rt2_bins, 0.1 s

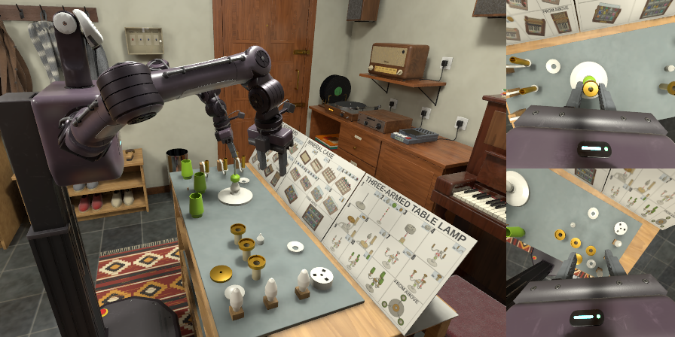R 528 -363 369, 18 12 -98, 53 -85 -1, 54. L 572 117 229, 33 -10 -94, -28 -96 0, 29. Base. Camera 195 -1059 714, 34 85 -41, 93 -36 1

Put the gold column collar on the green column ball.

0 128 128 128 128 128 128 130 128 128 127 128 128 128 255 128 128 128
